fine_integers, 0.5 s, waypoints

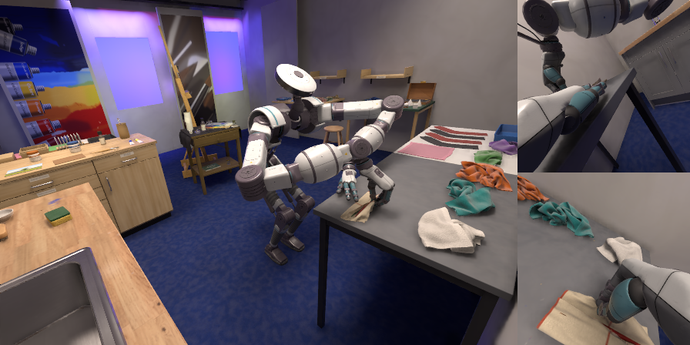R 737 -144 841, -13 11 -99, 99 6 -13, 0, tips 21 48 154, 31 61 155, 6 61 155. L 576 -93 745, 27 -33 -91, -58 69 -43, 35, tips 73 -128 92, 38 -177 119, 6 -190 125. Base. Camera 1107 -1068 1407, -72 57 -41, 65 76 -8
73672,-14444,84055,-20449,-21528,178,0,2109,4767,15384,3064,6140,15457,585,6071,15481,57622,-9287,74533,-10036,27535,-6160,3535,7290,-12788,9187,3780,-17702,11928,625,-19025,12480,0,0,0

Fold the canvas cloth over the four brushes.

72246,-14417,85445,-20434,-21532,188,0,2306,6720,14681,2916,4940,14994,628,5519,15205,57629,-9287,74491,-10059,27561,-6111,3455,7264,-12799,9191,3774,-17666,12025,609,-18933,12588,0,0,0
